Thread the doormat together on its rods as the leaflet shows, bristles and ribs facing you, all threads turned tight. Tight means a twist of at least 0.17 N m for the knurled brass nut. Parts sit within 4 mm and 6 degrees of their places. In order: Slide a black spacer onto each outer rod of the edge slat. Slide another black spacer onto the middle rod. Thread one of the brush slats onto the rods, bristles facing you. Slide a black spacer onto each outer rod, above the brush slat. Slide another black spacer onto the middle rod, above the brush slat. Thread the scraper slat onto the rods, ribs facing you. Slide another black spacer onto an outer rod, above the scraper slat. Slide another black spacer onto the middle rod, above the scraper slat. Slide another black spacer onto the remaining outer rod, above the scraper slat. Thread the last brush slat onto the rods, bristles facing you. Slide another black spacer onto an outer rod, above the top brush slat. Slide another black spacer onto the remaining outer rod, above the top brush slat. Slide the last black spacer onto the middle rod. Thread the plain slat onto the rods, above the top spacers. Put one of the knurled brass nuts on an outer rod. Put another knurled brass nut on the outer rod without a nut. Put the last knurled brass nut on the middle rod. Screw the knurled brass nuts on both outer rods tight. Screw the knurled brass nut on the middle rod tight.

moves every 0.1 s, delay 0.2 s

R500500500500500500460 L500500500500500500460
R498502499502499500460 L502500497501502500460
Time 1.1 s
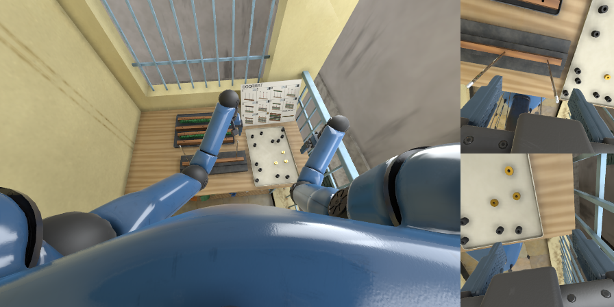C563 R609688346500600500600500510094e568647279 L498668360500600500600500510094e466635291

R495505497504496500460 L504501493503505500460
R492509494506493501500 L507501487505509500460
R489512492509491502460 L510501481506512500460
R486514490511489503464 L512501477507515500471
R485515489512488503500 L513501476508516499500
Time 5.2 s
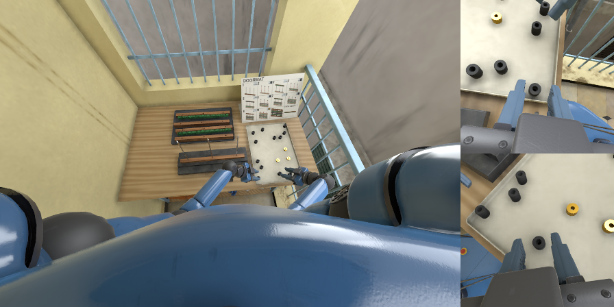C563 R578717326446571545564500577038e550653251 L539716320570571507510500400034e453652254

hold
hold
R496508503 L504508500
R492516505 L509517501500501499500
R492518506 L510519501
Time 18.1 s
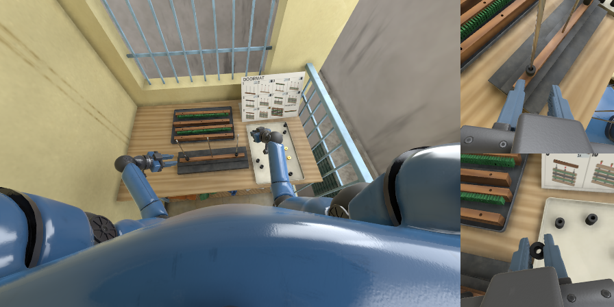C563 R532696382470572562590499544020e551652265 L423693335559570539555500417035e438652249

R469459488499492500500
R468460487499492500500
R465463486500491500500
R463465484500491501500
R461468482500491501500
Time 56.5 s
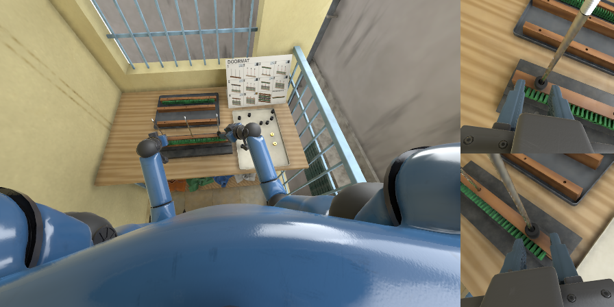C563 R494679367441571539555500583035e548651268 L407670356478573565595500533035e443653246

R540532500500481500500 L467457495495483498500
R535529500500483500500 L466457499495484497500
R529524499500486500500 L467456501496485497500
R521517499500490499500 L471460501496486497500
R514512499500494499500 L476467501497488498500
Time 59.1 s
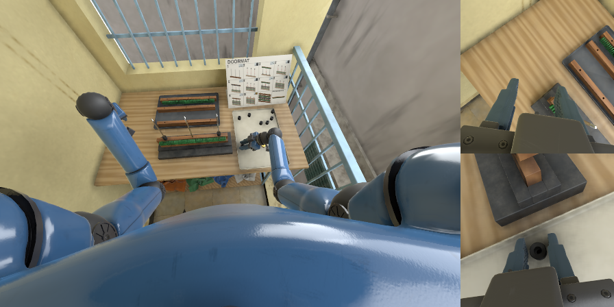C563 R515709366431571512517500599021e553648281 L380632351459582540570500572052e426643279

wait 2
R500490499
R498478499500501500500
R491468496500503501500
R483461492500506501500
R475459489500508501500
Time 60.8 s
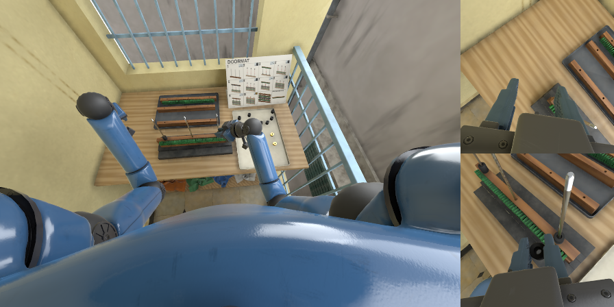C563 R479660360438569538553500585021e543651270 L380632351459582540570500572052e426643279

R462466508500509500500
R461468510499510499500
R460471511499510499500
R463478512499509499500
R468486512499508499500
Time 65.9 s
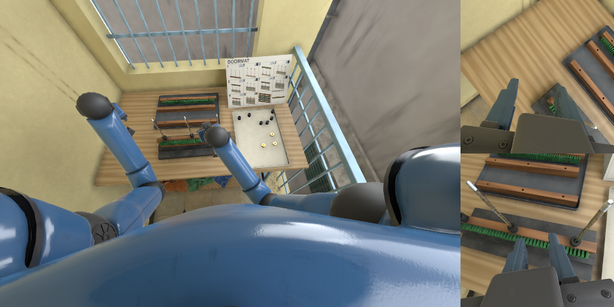C563 R472653358470571564591500542032e537650268 L380632351459582540570500572052e426643279

R540466494500515499500
R536469495500513499500
R530474496500511500500
R523481498500509500500
R515487499500506499500
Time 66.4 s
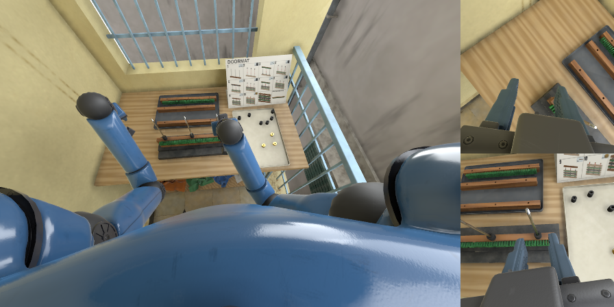C563 R492636355487571570598500519032e537650270 L380632351459582540570500572052e426643279

R508493499500503499500
hold
hold
hold
B502501497
B507506488
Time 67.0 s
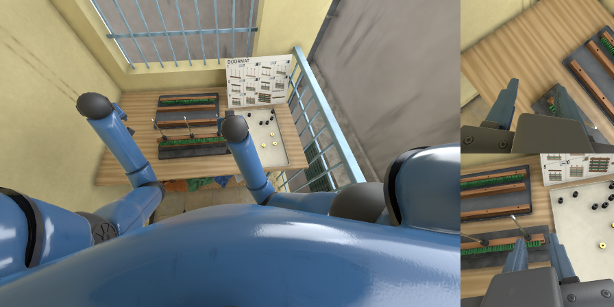C563 R496632354491571570599500513032e536649271 L380632351459582540570500572052e426643279

B514512475
B521517463
R497502504499500500500 B527522453
B532525446
B534527441
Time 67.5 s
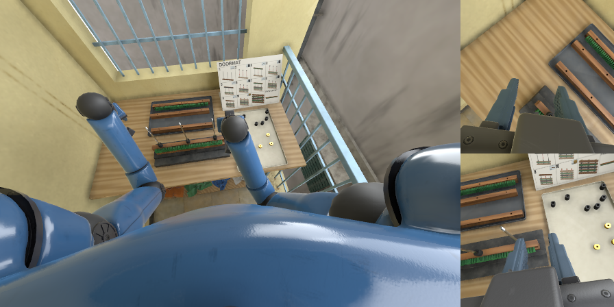C563 R496632355491571570599500513032e536649272 L380632351459582540570500572052e426643280

B535527439
B534526441
B531523446
B526521453
B520517463
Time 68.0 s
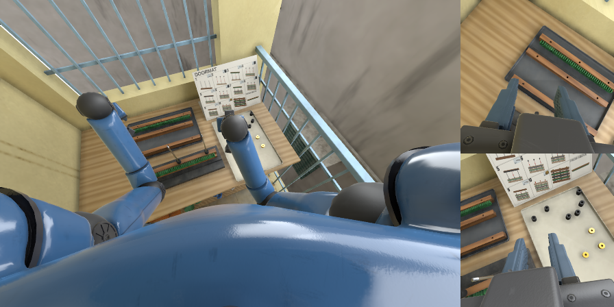C564 R497633354491571570599500513032e536649271 L380632351460582540570500572052e427643279

B513511476
B506505489
hold
hold
hold
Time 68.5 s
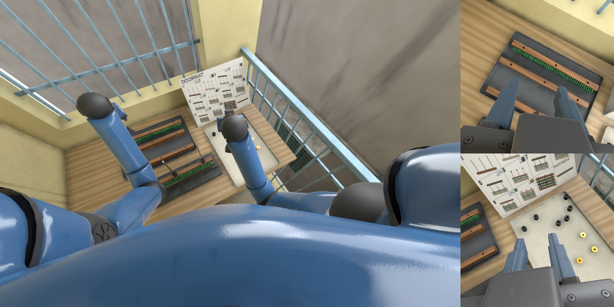C564 R496633354491571570599500513032e536649271 L380632351460582539570500572052e427643279

hold
hold
hold
hold
hold
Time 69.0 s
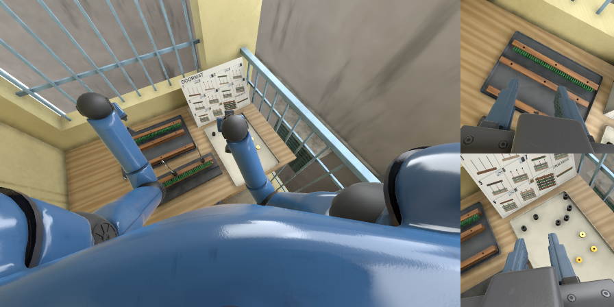C564 R496633354491571570599500513032e536649271 L380632351459582540570500572052e427643279

L499505500499497499500
L496513501498493498500
L493520503498489498500
L492526504497485497500
L492529504497483496500
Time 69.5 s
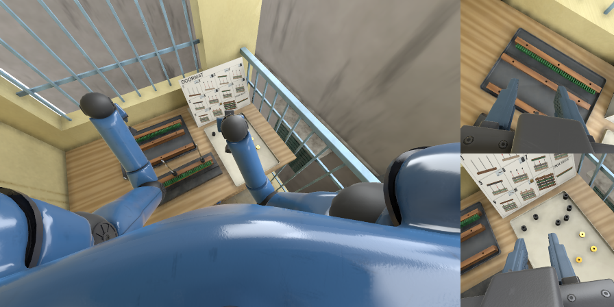C563 R496633355491571570599500513032e536649271 L378637352458584534562500578052e427643279

L492530504497483495500
L492530504498483495500
L491530503498483495500
L491530504498483495500
L492530505499483495500
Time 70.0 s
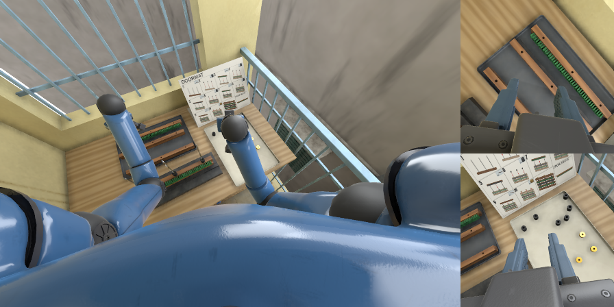C563 R496633355491571570599500513032e536649271 L373654354458589515534500594052e426641282

L493530504500483494500
L492530504500483494500
L492530505500483495500
L493530505500483495500
L493530505501483494500
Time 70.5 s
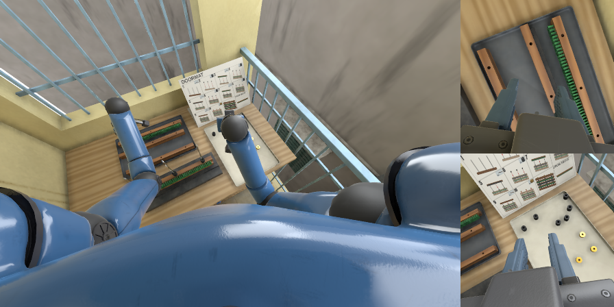C563 R496633355491571570599500513032e536649271 L369671357465594500501500600052e422638287

L493530505501483494500
L493530505501483495500
L493529506502484495500
L494525505502486495500
L495521504502488496500
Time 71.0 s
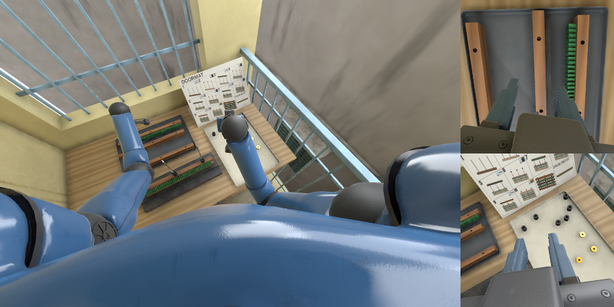C563 R496633355491571570599500513032e536649271 L365689360476597492468500595052e416631294

L496515503502491498500
L498510502502494498500
L499505501501497499500
hold
hold
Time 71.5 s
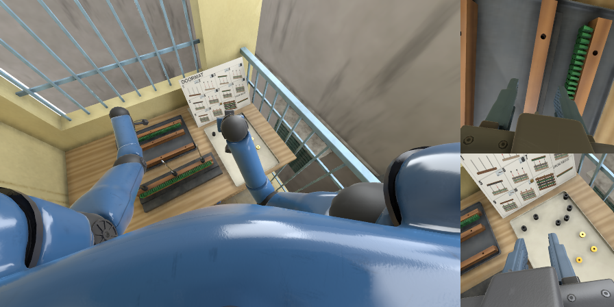C563 R496633355491571570599500513032e536649271 L363696361483598491454500589052e412626298

L501508502
L502517503
L502520503
L501518502
L500514500
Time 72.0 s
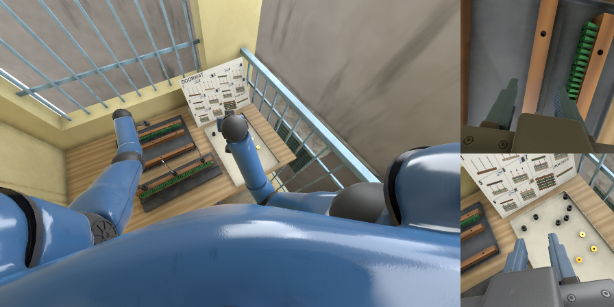C563 R496633355491571570599500513032e536649271 L363702362482598491454500589052e411623300

L500510500
L500505500
hold
hold
L500500500500500500460
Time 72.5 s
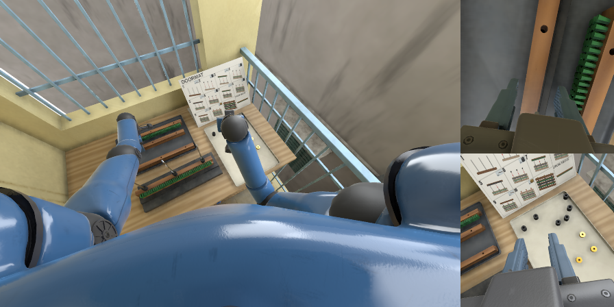C563 R496633355491571570599500513032e536649271 L363707362482598491454500589052e410619303

L500500500500500500460
L500499500500500500460
hold
L500500499500500500461
hold
hold
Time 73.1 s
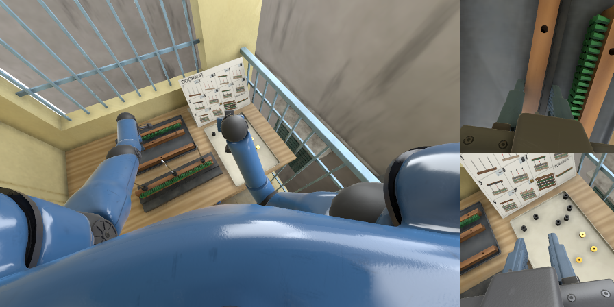C563 R496633355491571570599500513032e536649271 L363707362482598491454500589035e410619303

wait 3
L501490500500501500500
L502479501500502500500
L506471505500508499500
L511468509500513499500
L514469511500516500500
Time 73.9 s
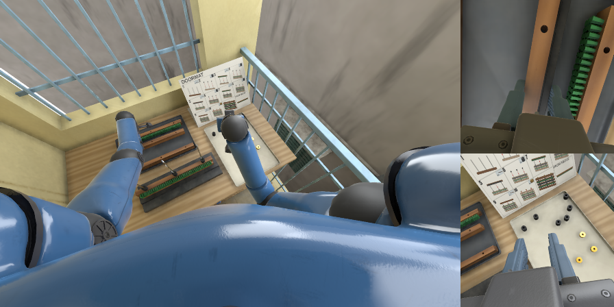C564 R496633354491571570599500513032e536649271 L364702363482598491457500590035e413624299

L516472511500518500500
L516475511500518499500
L516477511500518499500
L517477512500518499500
L517477511500518500500
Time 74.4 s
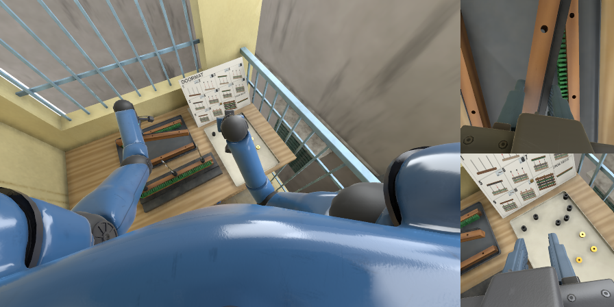C564 R496633355491571570599500513032e536649271 L372686369481598498489500599035e418628298

L517477511500518500500
L517479510500518499500
L518479510500518499500
L518479510500517500500
L518479511500518500500
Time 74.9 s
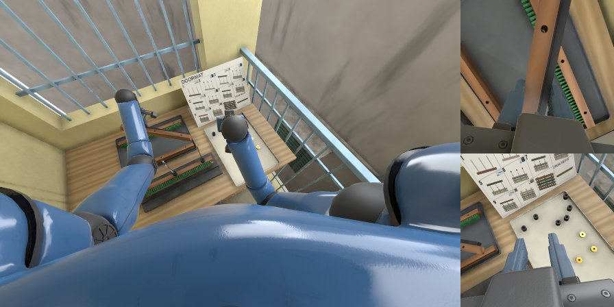C563 R496633355491571570599500513032e536649271 L380676374481598504521500598035e421629298

L518480510500518500500
L518480510501518500500
L519480510500518500500
L519480510500518500500
L519480509500517500500
